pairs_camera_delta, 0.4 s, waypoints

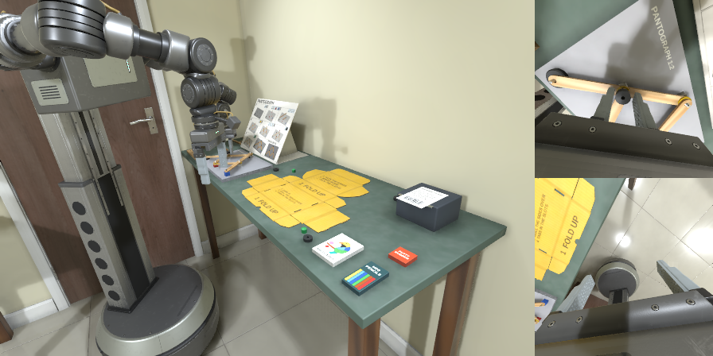R -142 -20 768, 10 92 38, -24 39 -89, 110. L -204 -138 1448, 10 92 38, 97 -1 -24, 33. Base. Camera 1261, -10 -92 -38

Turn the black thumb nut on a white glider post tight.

R: position x=+0 y=+0 z=+0 | L: position x=-1 y=+0 z=-1 rotation rx=-4.9 ry=-45.4 rz=-18.8 | base forward=+0 left=+0 turn_left=+0.0
